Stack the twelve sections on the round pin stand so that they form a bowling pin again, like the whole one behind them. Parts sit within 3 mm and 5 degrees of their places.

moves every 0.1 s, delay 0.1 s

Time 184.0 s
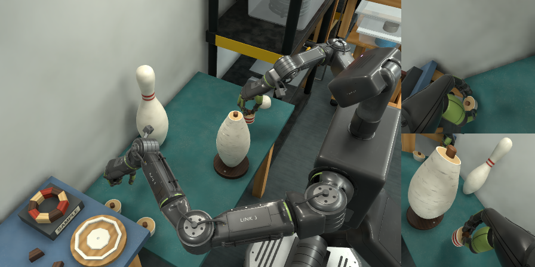C547 R544737502500600500401500510007t515536625i524558625m507559625r490542556l478542551e627705546 L432749432500600499599500484034t515478624i524429625m506429625r490460566l479461559e494705361

R501464500500499500500
R500463499
R500464500e488484500
R500464500500499500500
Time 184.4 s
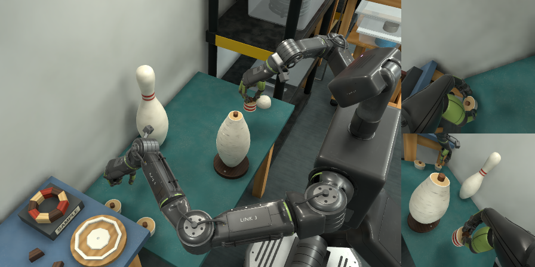C547 R544721503500600500400500509007t515536625i524558625m507559625r490542556l478542551e623700546 L432749432500600499599500484034t515478624i524429625m506429625r490460566l479461559e494705361

R500464500
R501465500
R499465499
R496465496500499500500
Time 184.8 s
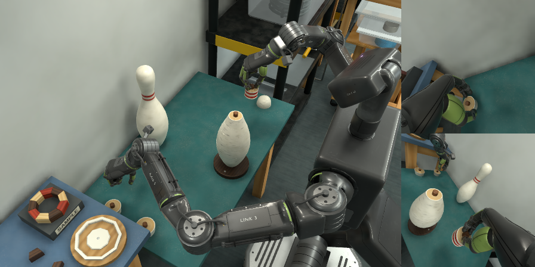C547 R544706503500600500400500508007t515536625i524558625m507559625r490542556l478542551e618693546 L432749432500600499599500484034t515478624i524429625m506429625r490460566l479461559e494706361

R493470487
R490478477500499500500
R488488472
R487496471
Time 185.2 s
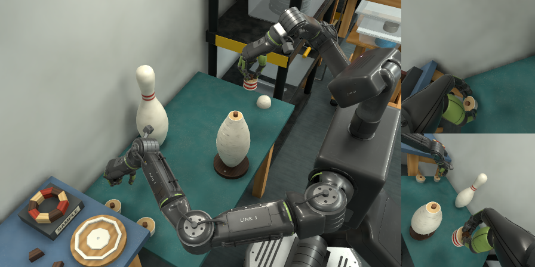C547 R541693498500600499400500507007t515536625i524558625m507559625r490542556l478542551e607686544 L432749432500600499599500484034t515478624i524429625m506429625r490460566l479461559e494705361

R488499471500499500500
R490499472
R490499473
R490499476
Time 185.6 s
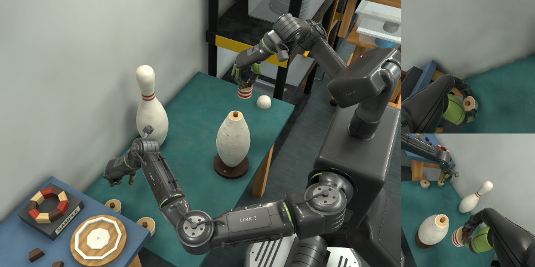C547 R535692485500600499400500506007t515536624i524558625m507559625r490542556l478542551e594682539 L432749432500600499599500484034t515478624i524429625m506429625r490460566l479461559e494705361

R490500479500499501500
R492500481
R493500483
R495502486
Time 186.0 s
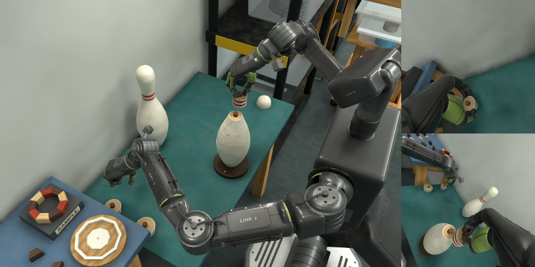C547 R530692475500600500400500505007t515536624i524558625m507559625r490542556l478542551e586680534 L432749432500600499599500484034t515478624i524429625m506429625r490460566l479461559e494705361

R496503489
R497504492
R499504495
R501504498
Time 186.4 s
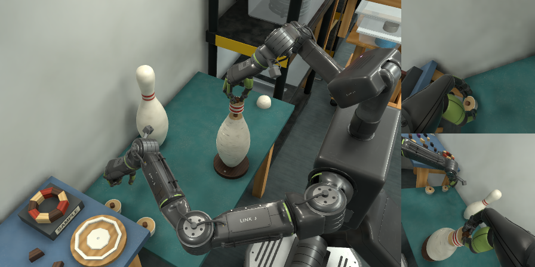C547 R527694470500600500400500505007t515536624i524558625m507559625r490542556l478542551e581679531 L432749432500600500599500484034t515478624i524429625m506429625r490460566l479461559e494705361

R501502499
R501501500
hold
hold
